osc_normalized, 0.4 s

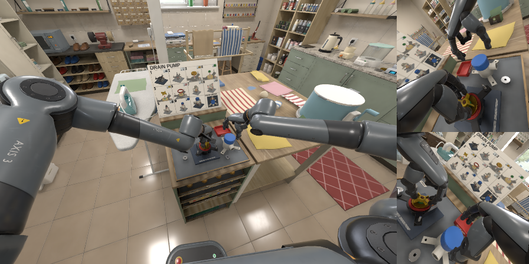R 587 -233 133, 0 1 -100, 90 44 0, 72, tips 17 3 124, 28 91 125, 6 91 125, -13 40 67. L 560 -93 102, 0 0 -100, -84 54 0, 28, tips 17 -24 124, 25 -68 125, 6 -69 125, -13 -40 66. Base. Head -6 46. Camera 131 -9 619, 70 -8 -71, -11 -99 0

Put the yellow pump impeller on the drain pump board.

[0.000, 0.000, 0.000, 0.000, 0.000, 0.000, -0.50, 0.000, 0.000, 0.000, 0.000, 0.000, 0.000, 0.000, 0.000, 0.000, 0.000, 0.000, 0.000, 0.000, 0.000, 0.000, 0.000, 0.000, 0.000, 0.89, 0.000, -0.019, -0.002, -0.004, 0.025, -0.008, 0.000, 0.014, -0.005, 0.000, 0.000, -0.007, 0.000, 0.000, 0.000, 0.000, 0.000]
